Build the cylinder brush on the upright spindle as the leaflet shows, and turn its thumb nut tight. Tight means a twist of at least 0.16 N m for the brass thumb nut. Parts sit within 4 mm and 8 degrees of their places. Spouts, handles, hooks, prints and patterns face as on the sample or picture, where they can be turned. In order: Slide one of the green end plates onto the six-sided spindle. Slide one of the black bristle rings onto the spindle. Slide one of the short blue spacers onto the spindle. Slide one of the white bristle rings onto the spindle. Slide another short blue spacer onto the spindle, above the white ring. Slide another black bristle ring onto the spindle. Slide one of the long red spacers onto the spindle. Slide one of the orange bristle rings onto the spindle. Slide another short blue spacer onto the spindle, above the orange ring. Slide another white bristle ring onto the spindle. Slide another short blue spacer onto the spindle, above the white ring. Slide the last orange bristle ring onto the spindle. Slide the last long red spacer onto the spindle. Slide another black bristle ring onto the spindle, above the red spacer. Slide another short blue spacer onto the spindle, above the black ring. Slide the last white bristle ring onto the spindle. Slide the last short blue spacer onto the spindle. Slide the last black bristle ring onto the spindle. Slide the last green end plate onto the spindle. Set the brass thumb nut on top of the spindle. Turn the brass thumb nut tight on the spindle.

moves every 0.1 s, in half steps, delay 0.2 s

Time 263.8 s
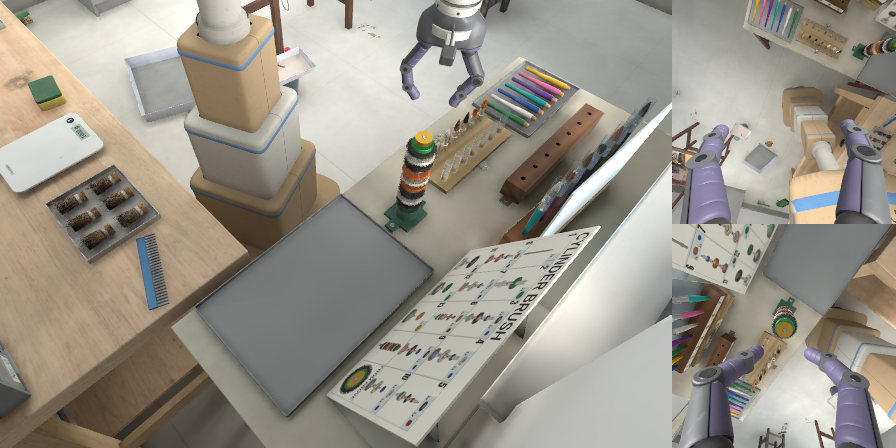C557 R536617390500600500404500526046t500468646i500531646e477547416 L545540510500600500463500407126t500575646i500426647e497480541

done
